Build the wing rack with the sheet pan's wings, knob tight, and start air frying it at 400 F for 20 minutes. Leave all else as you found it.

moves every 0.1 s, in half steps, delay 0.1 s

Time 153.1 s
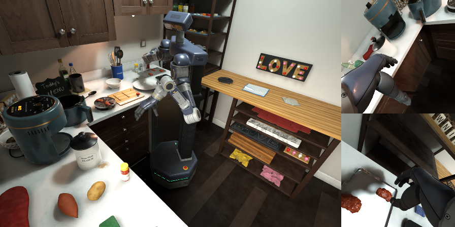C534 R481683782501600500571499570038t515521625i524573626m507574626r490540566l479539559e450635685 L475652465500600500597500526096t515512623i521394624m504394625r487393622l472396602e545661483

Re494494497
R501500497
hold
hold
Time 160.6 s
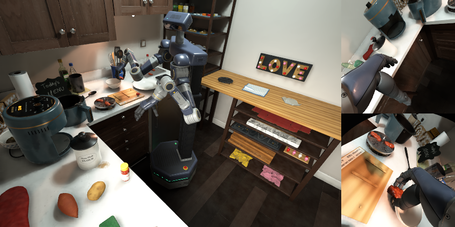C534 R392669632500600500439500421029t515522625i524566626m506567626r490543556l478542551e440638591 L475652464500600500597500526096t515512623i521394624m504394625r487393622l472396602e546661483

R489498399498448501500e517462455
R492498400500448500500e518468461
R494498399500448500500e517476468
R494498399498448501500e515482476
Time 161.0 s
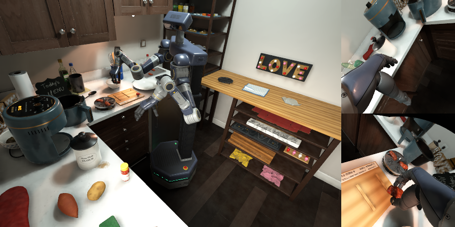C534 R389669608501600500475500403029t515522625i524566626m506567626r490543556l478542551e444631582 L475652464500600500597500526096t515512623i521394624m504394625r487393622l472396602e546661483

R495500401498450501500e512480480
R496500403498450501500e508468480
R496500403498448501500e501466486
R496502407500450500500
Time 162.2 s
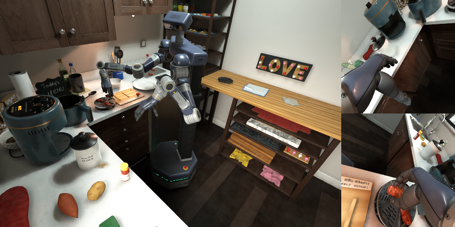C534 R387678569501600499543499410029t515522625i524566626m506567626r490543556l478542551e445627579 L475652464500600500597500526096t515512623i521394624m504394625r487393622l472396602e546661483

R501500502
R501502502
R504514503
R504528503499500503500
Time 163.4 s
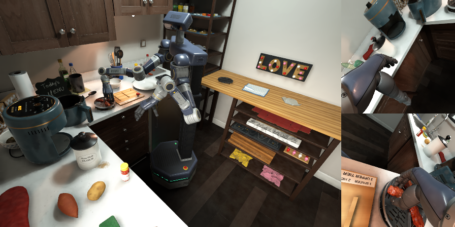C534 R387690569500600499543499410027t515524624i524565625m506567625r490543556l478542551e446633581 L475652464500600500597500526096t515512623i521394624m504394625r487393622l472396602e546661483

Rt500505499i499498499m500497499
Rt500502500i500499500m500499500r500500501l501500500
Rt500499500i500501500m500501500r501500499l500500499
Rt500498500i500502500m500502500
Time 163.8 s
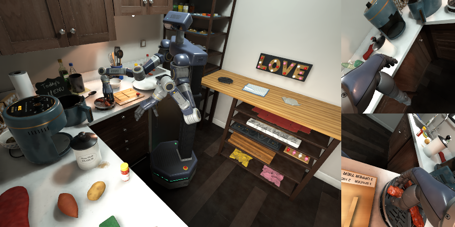C534 R387690569500600499543499410028t515523625i524566626m506567625r490543557l478542551e446633581 L475652464500600500597500526096t515512623i521394624m504394625r487393622l472396602e546661483

Rt500497500i500503500m500504500r500500499
hold
hold
Rt499497500m500503501
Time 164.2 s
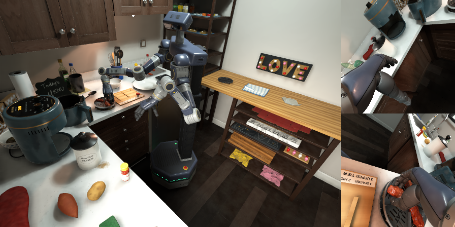C534 R387690569500600499543499410031t516522624i524568626m506568625r490542556l478542551e446633581 L475652464500600500597500526096t515512623i521394624m504394625r487393622l472396602e546661483

Rt499496500m500504501
hold
R501496502t498495500
R501480502m500505501
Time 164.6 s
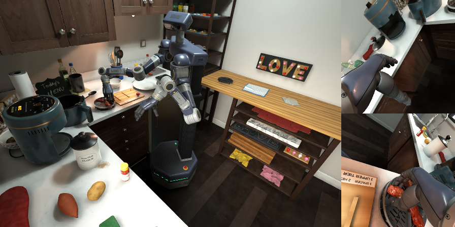C534 R387690569500600499543499410032t516522624i524569626m506568625r490542556l478542551e446633581 L475652464500600500597500526096t515512623i521394624m504394625r487393622l472396602e546661483

R499460503t498495500
R502430508t499499500
R505410518500502500500t500503500i500503500m500499500r500500503l500500501
R507418539500518500500t501505500r500499503l501498505e500464487
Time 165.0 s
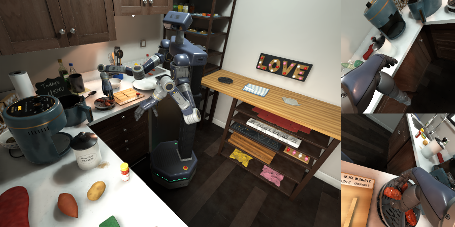C534 R387679570500600499542499409038t515518624i524569626m506573626r490542556l478542551e445628579 L475652464500600500597500526096t515512623i521394624m504394625r487393622l472396602e546661483

R507442564501536497500i500502500r500498507l501498504
R508470584501546497500t500502500r500499504l501498506e501482493
R510492599499552498500t500501500r500499503e495472496
R511500605499554498500r500500502l500500504e488454499
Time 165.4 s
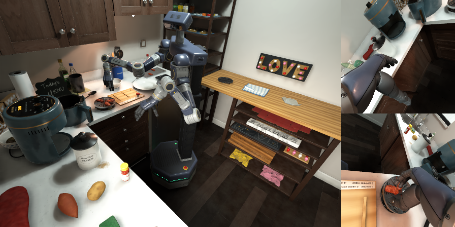C534 R388668585500600499515499401034t515522624i524571626m506572626r490541562l479539556e446622577 L475652464500600500597500526096t515512623i521394624m504394625r487393622l472396602e546661483

R512500607501554497500l500500502e482444505
R513500606501552497500r500500502e473436517
R513500606501552497500r500500502e468444526
R513498606499552498500e470472529
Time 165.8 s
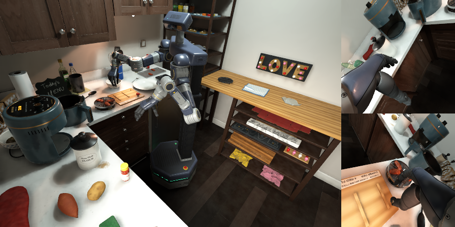C534 R391668608501600498474498404034t515522624i524571626m506571626r490541564l478539559e440609580 L475652464500600500597500526096t515512623i521394624m504394625r487393622l472396602e546661483

R516500607500554500500r500500502e470492534
R517500609502554499500
R517498609499554498500
R517498609499552498500e465498550
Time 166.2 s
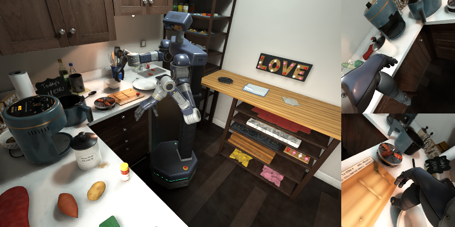C534 R395668632501600497436498423034t515522624i524571626m506571626r490540566l478539559e433608589 L475652464500600500597500526096t515512623i521394624m504394625r487393622l472396602e546661483

R519500608500552500500e468494551
R520500607500554500500e469496553
R525500607499554498500e473498555
R527500606499552498500e474500557
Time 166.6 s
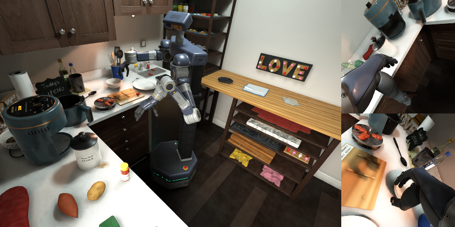C534 R399668655500600495411498455034t515522624i524571626m506571626r490540566l478539559e426607602 L475652464500600500597500526096t515512623i521394624m504394625r487393622l472396602e546661483

R527500606500552500500e477502555
R528498605500554500500e481500558
R531500601498554501500e484508551
R532500599498554501500
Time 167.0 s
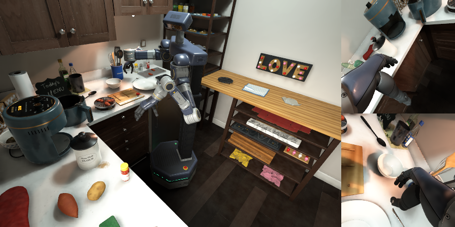C534 R405668678498600494400498495034t515522624i524571626m506571626r490540566l478539559e422608615 L475652465500600500597500526096t515512623i521394624m504394625r487393622l472396602e546661483

R534500598500552500500
R535498597500552500500
R538500593500554500500e495498546
R539500590501554502500e497494540
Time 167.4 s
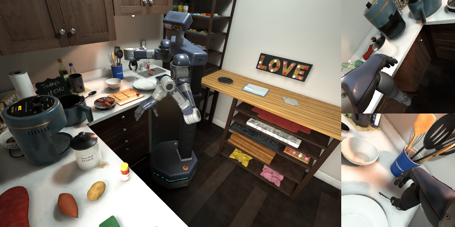C534 R413668700496600494407498536034t515522624i524571626m506571626r490540566l478539559e420608627 L475652465500600500597500526096t515512623i521394624m504394625r487393622l472396602e546661483

R539498590501554502500e498498539
R540498588500554500500e500498543
R541500585500552500500
R540500583501552502500
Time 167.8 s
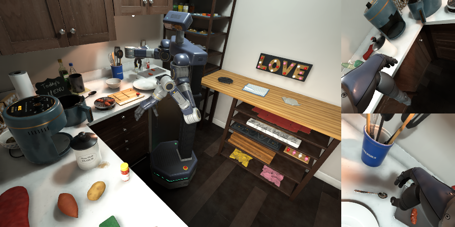C534 R422668720493600496430498571034t515522624i524571626m506571626r490540566l478539559e420608637 L475652465500600500597500526096t515512623i521394624m504394625r487393622l472396602e546661483

R541498582501554502500
R542498579501554502500e505496538
R541500578501554502500
R540500576501554502500
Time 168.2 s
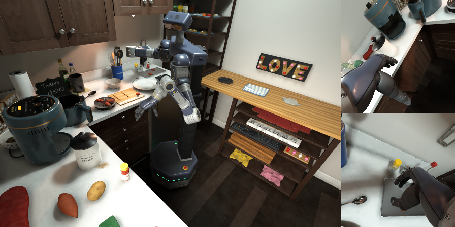C534 R431668738491600499464497593034t515522624i524571626m506571626r490540566l478539559e421608646 L475652465500600500597500526096t515512623i521394624m504394625r487393622l472396602e546661482

R542500575501554502500
R542498575501554502500
R541498573501554502500e514508547
R541500573501554502500
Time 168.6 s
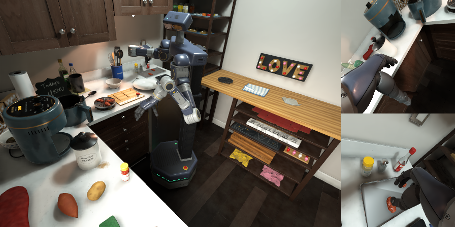C534 R440668755490599503505497600034t515522624i524571626m506571626r490540566l479539559e424610656 L475652465500600500597500526096t515512623i521394624m504394625r487393622l472396602e546661482

R541498573501554502500
R540498571501554502500
R539500570501554502500
R536506564503556501500
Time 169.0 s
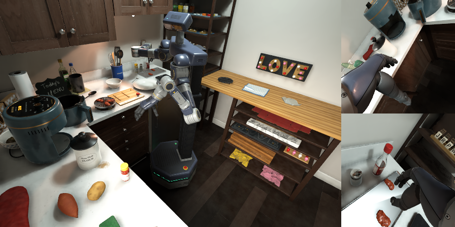C534 R449668772492599507544497590034t515522624i524571626m506571626r490540566l479539559e431617669 L475652465500600500597500526096t515512623i521394624m504394625r487393622l472396602e546661482

R534516555503552501500e544522562
R527542542503536501500
R519562531502518504500
R510560515501506502500
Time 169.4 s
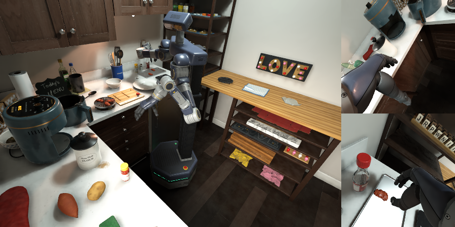C534 R456675783495599510571496571034t515522624i524571626m506571626r490540566l479539559e441624680 L475652465500600500597500526096t515512623i521394624m504394625r487393622l472396602e546661483

R504542503
R499522498
R501504497
hold
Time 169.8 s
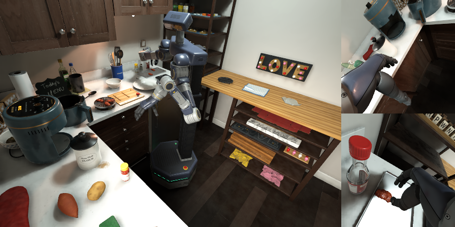C534 R456683784495599511572496570034t515522624i524571626m506571626r490540566l479539559e442627681 L475652465500600500597500526096t515512623i521394624m504394625r487393622l472396602e545661483

hold
hold
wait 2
R503496501
hold
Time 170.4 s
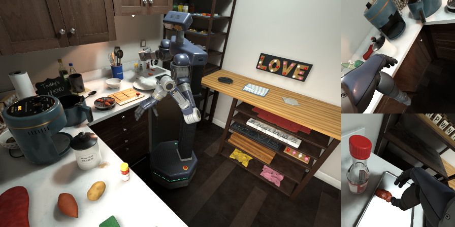C534 R456683784494599511571496570034t515522624i524571626m506571626r490540566l479539559e442627681 L475652465500600500597500526096t515512623i521394624m504394625r487393622l472396602e545661483

hold
hold
R497510504t500494500i500506500m500506500
R490524510501498502500
